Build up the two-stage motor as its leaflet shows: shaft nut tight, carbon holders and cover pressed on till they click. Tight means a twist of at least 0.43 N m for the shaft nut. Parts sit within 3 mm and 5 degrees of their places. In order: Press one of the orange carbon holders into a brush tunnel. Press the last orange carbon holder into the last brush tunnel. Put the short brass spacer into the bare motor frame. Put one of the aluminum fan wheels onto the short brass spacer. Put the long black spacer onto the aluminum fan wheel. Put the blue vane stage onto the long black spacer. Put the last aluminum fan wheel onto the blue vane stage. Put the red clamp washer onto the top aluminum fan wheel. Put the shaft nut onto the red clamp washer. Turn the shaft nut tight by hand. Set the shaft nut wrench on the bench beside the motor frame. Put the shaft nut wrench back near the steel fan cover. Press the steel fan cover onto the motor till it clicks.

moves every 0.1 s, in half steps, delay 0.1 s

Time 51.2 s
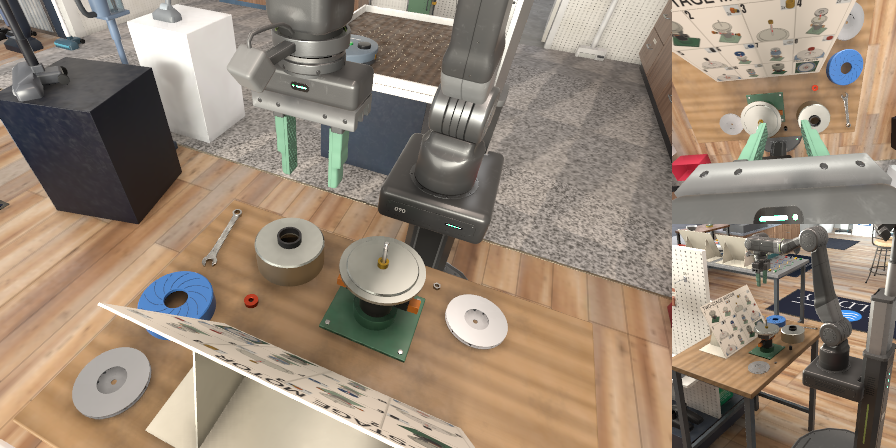C544 R494567347500600500409500541048e556492414

B496435497
B496435497
B496437497
B497441497
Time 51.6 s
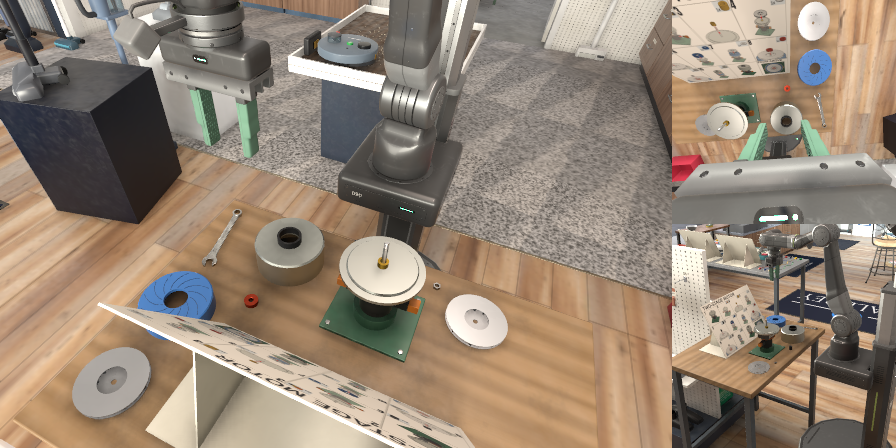C544 R468567361500600500409500542048e531492428

B497448498
B498457498
B498467499
B499477499
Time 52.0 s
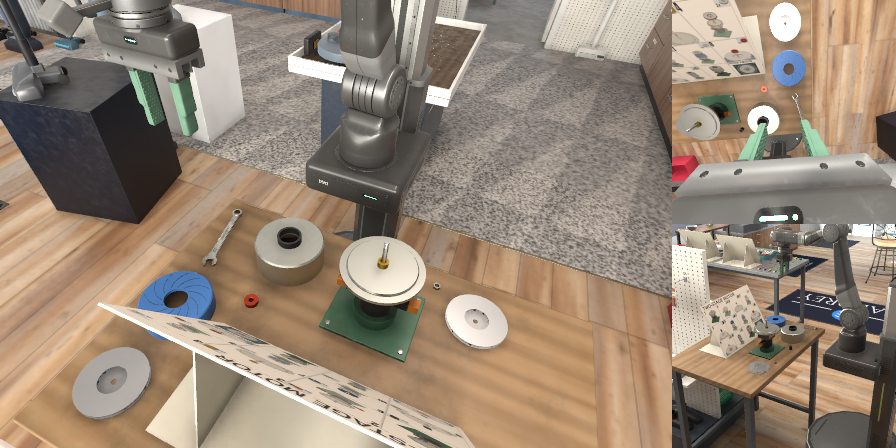C544 R448567372500600500410500543048e511492439

B499489500
hold
hold
hold
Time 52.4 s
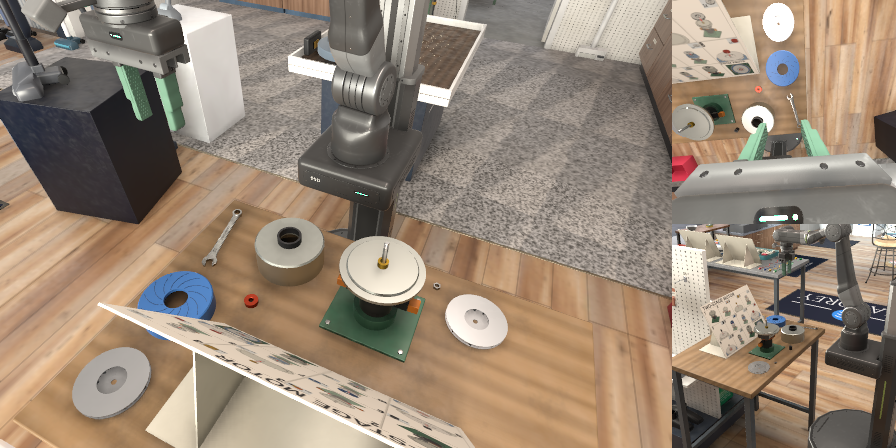C544 R445567374500600500410500543048e505492442

hold
hold
hold
hold
R493518489
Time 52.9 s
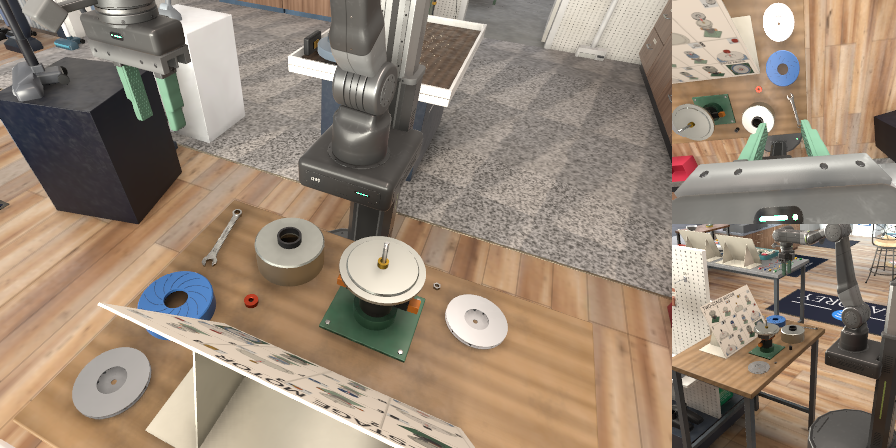C544 R445567374500600500410500543048e505492442

R483540474
R468564457
R461580446
R458590439
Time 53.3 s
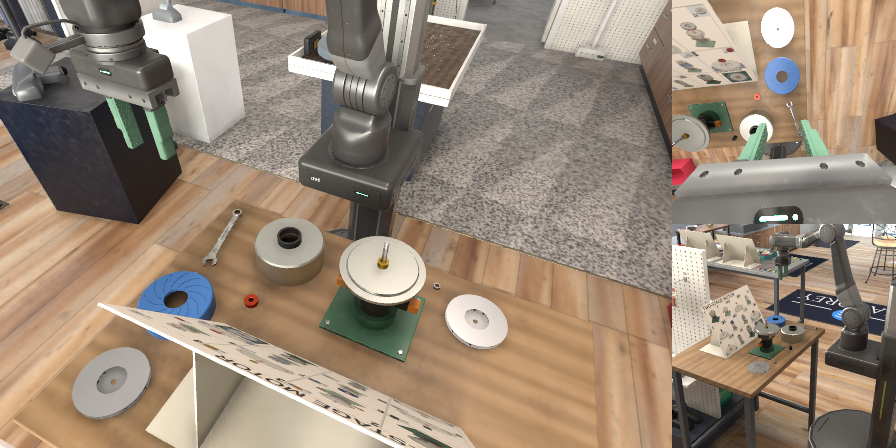C544 R440577367500600501410500543048e501495435

R458590439
R458588439
R458588441
R458588441
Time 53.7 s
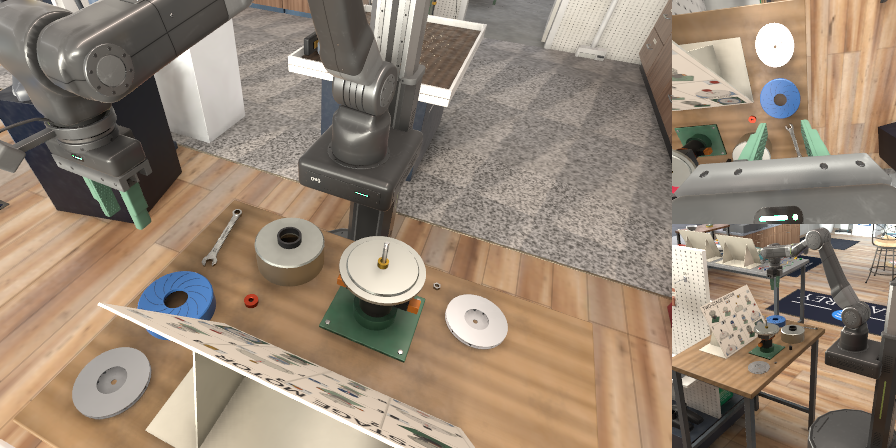C544 R431597353501600501410500543048e491505419

R458588439498498502500
R458588439
R458588439
R458588439
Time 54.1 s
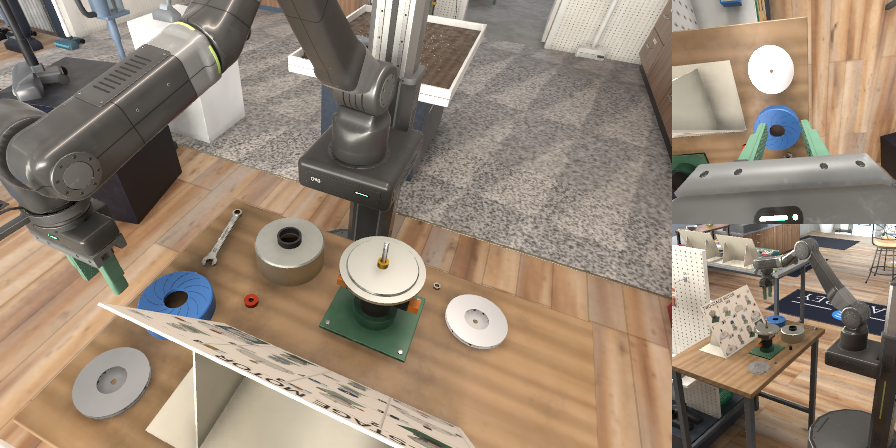C544 R421617340500600500409500542048e481521404

R460586442
R467572452
R476552463
R486530478
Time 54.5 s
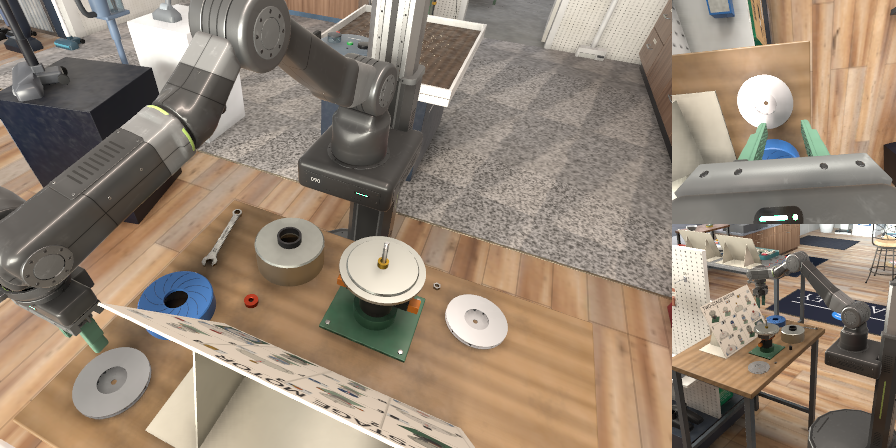C544 R413634328500600500409500542048e473541392

R493516489
R498504496
hold
hold
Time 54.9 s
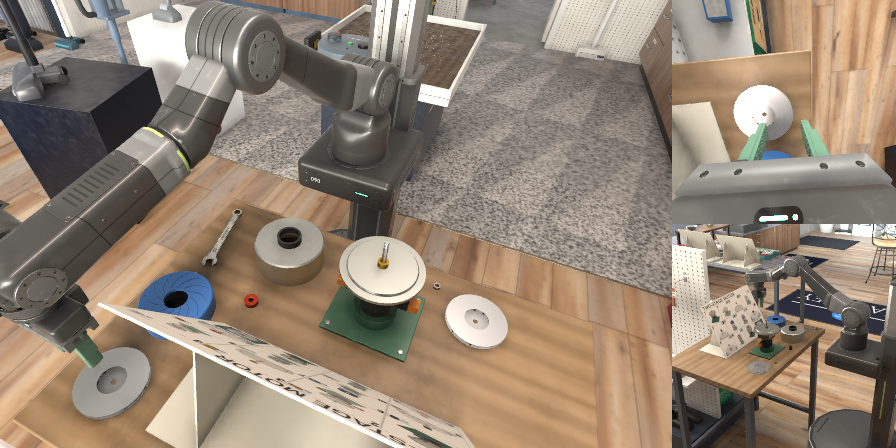C544 R411638325500600500409500542048e471547389

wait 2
R502532500
R502564500
R502564500
R500540500
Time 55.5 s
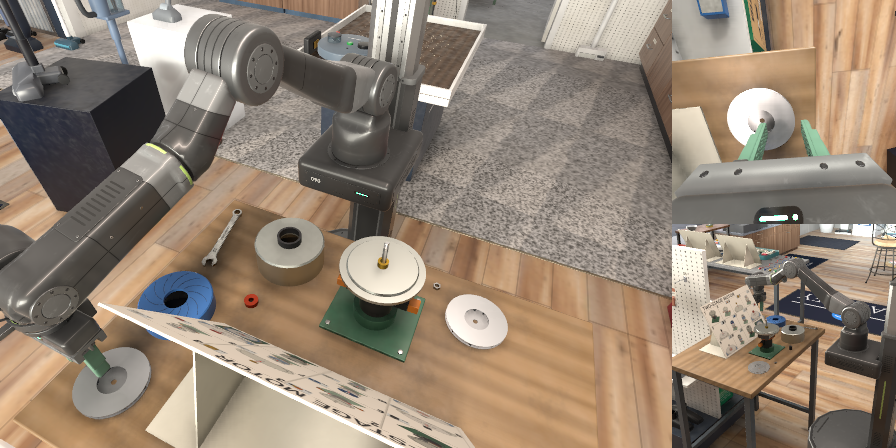C544 R411647325500600500409500542048e470550388

R502522502
R502510502
hold
hold
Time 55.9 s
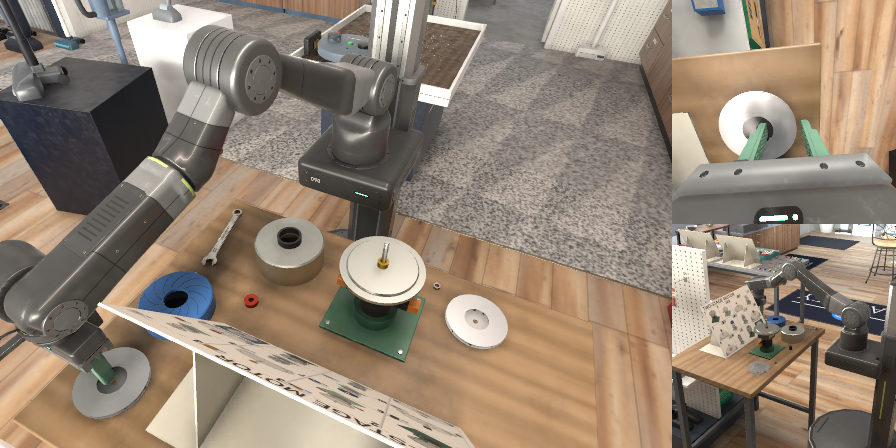C544 R411651325500600500409500542048e470553387

R502500502500500500460
R502500502500500500460
R500500500500500500460
hold
R502500502
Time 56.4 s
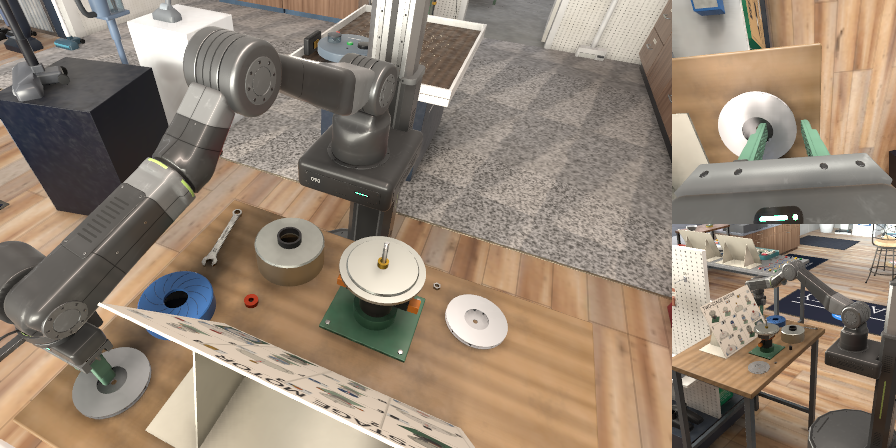C544 R411651325500600500409500542042e470554386

R502498502500500500466
hold
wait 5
R502476502
R504454504
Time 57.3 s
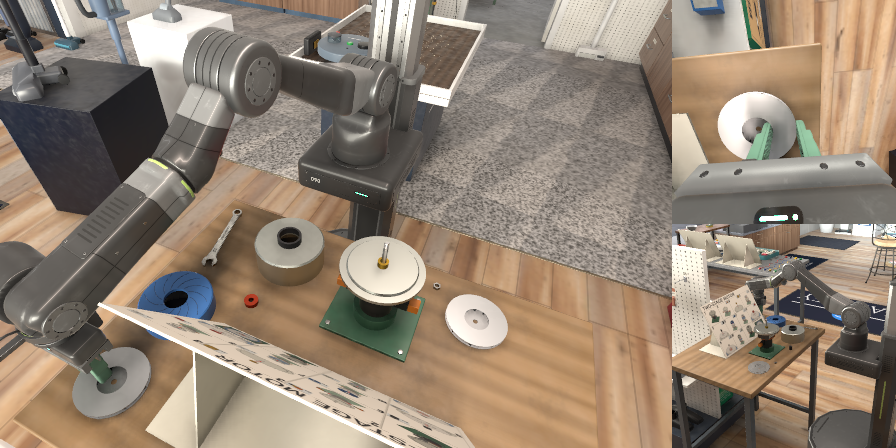C544 R411651325500600500409500542033e470554386

R513432515498500500500
R523422532498500498500
R535414554498500496500
R547416571499500494500
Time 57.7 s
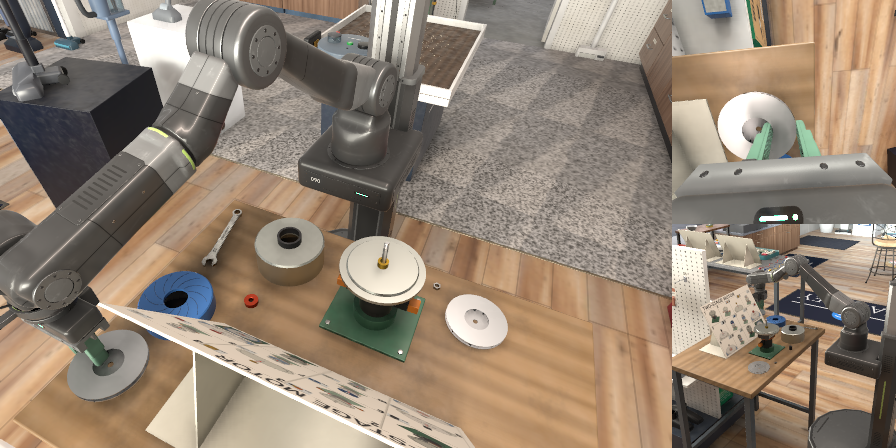C544 R414639328501600499409501542033e472543391

R556418580
R562424581498500496500
R573428574499500494500
R584432565
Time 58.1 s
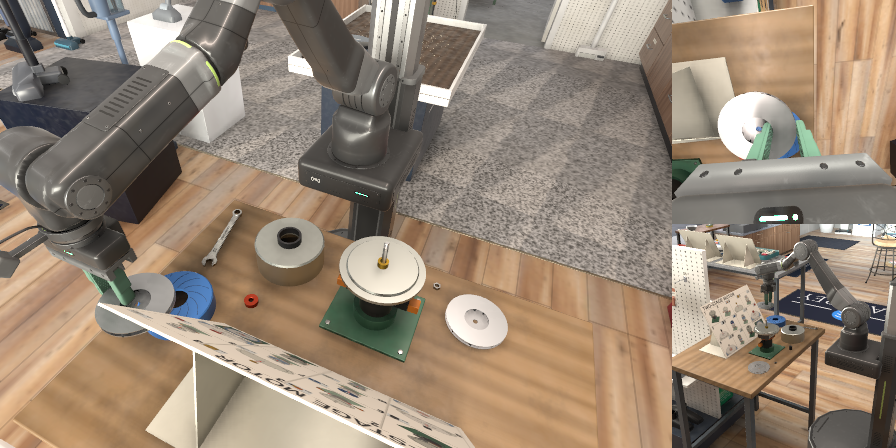C544 R425622344504600497409504542033e480520405

R597438552500500496500
R606444541499500494500
R612450529499500494500
R616454522499500494500
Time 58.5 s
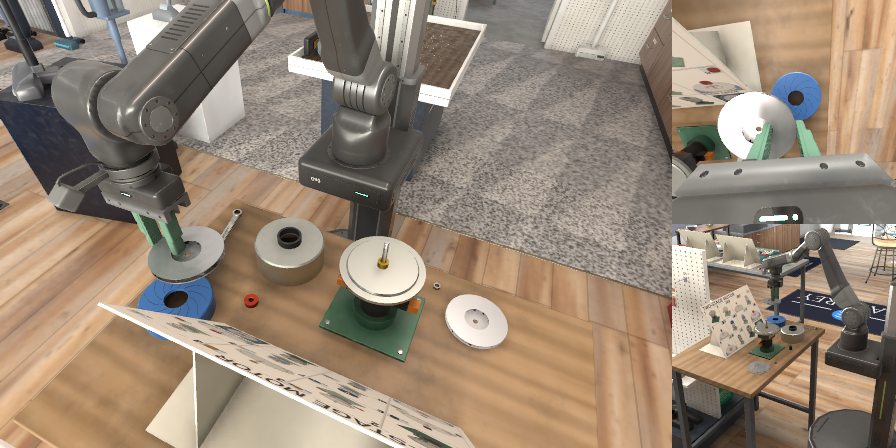C544 R445608356507600496410508542033e494504419

R621458516
R619458516498500496500
R619460516499498494500
R621462512499500494500
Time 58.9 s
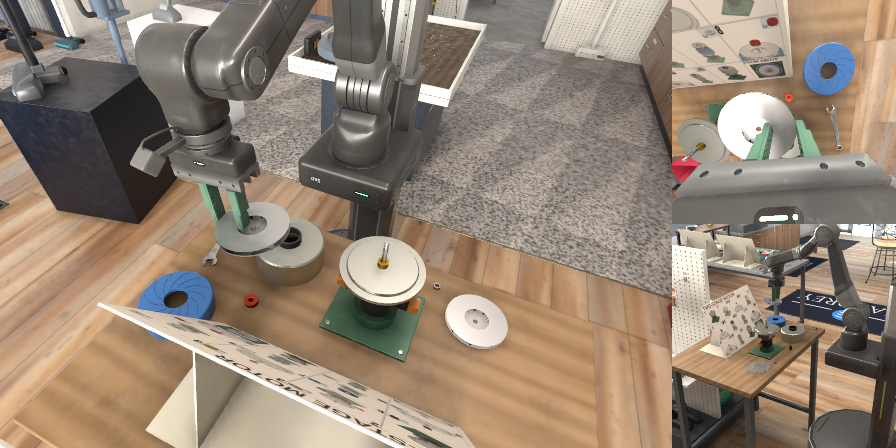C544 R470599360510599495410511542033e508495431

R624468507499500494500
R625478501499500494500
R624492490497500494500
R618508482
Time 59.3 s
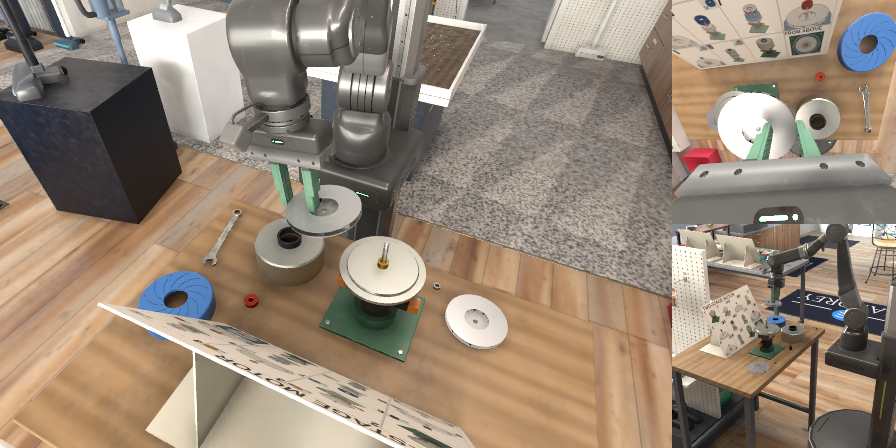C544 R496593362513599494410514542033e518490441

R594532483498500496500
R564550488
R531546493
R510528497
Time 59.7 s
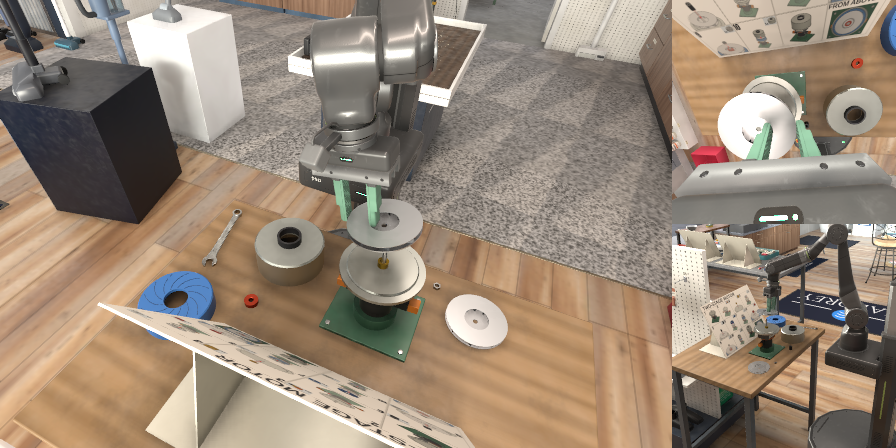C544 R516599359515599493411517542033e523491439

R500514500
R498506502
R500502502
hold
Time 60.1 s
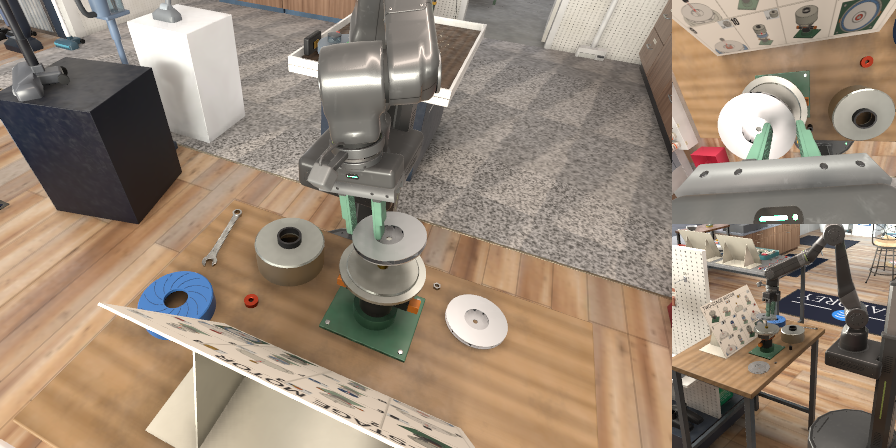C544 R517603358516598493411517542033e524492437

hold
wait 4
R498500502
R496504502
R494508501
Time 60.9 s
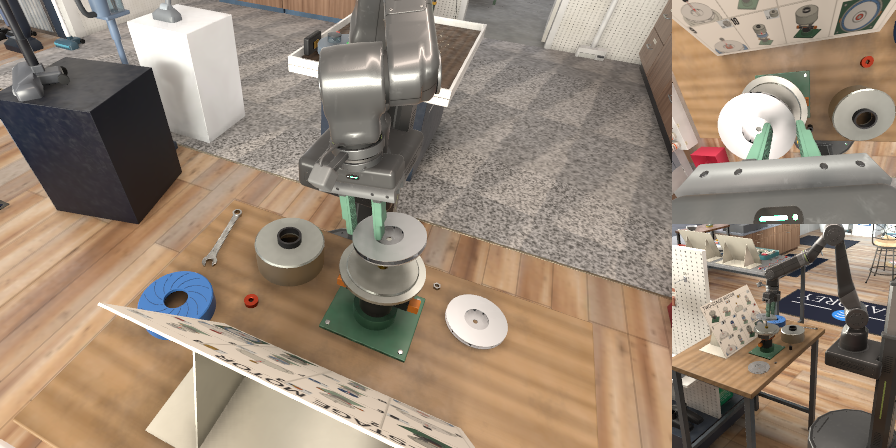C544 R517604358516598493411517542033e524492437

R496510502
R500510502
R500510502
R498510502502500502500
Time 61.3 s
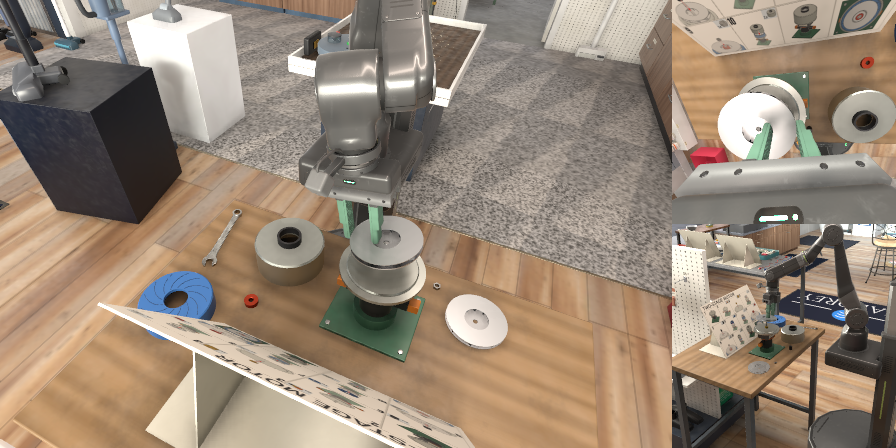C544 R517606358516598493411518541033e523492435

R498510502502500504500
R498508502503500506500
R500502502505500511500
R500498502507500515500
